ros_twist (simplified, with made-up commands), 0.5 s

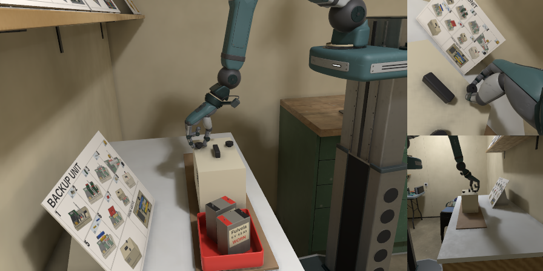R 584 18 187, 0 0 -100, 100 0 0, 13, tips 14 28 125, 15 66 125, 7 45 69. Camera 785 1007 587, -20 -92 -35, -97 23 -5

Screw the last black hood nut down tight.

twist: {linear: {x: 0.000, y: 0.000, z: 0.000}, angular: {x: 0.00, y: 0.00, z: 0.00}}
gripper: {position: 0.005}
thumb: {thumb_x: -0.032, thumb_y: 0.016, thumb_z: -0.001}
index: {index_x: 0.032, index_y: -0.015, index_z: -0.001}
middle: {middle_x: 0.000, middle_y: 0.000, middle_z: 0.000}
